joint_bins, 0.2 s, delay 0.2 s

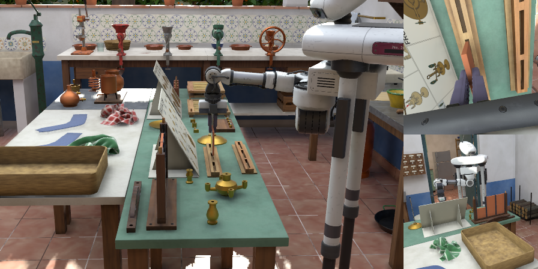R joints 76 96 -85 101 -84 94 87, 700 -216 135, 0 0 -100, -88 -48 0, 7. Torso joints 570. Base. Camera -144 1582 690, 43 -86 -28, -89 -45 1

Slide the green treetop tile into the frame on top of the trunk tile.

126 144 138 117 145 138 96 1 126 128 128 128
